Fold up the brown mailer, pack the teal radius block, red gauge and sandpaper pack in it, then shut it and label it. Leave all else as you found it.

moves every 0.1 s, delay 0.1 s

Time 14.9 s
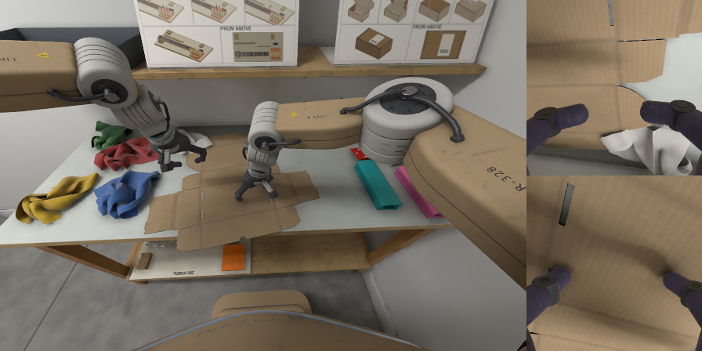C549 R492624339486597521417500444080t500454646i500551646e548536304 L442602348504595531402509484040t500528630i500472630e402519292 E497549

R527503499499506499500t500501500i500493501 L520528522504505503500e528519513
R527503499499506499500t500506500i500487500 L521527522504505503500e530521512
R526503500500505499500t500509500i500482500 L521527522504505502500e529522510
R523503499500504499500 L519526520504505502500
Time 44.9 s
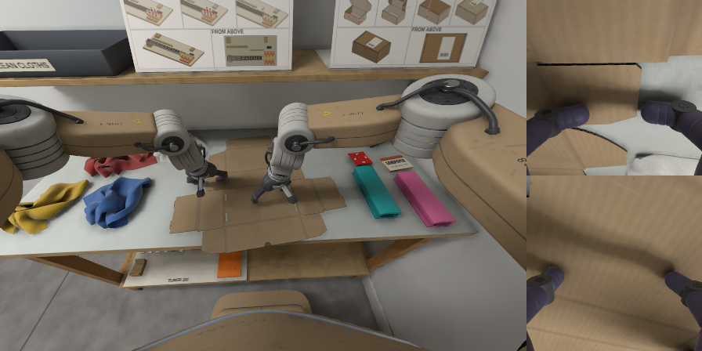C549 R504624336487597521414500449090t500448646i500554647e561536307 L451629354499592538401505484039t500529630i500473629e413539299 E497549

Rt500501500i500499500 L506497500502500485500t500499500e471501492
Rt500506500i500488501 L503496499503500481500t500496500i500499501
Rt500511500i500482501 L502495499503501480500t500495500
Rt500512500i500480501 L503495499503501479500t500494500
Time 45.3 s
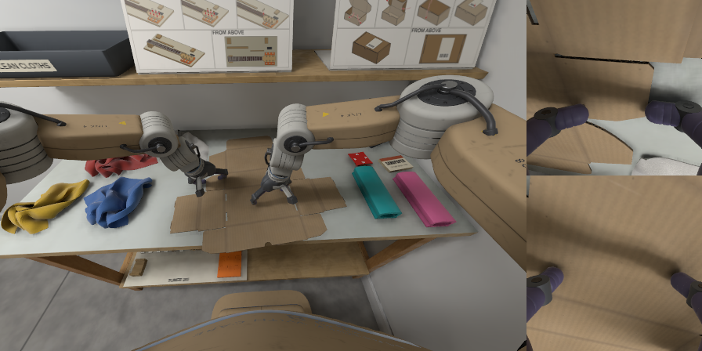C549 R505625336488597522414500449093t500448646i500558646e561537308 L453628354513591540404521484044t500532630i500472630e405540297 E497549

L503495499503501479500t500493500
Rt500510501i500484502 L503496499503500480500t500493500
Rt500507501i500489501 L503497499503500482500t500492500
Rt500505501i500492501 L503498499503501483500
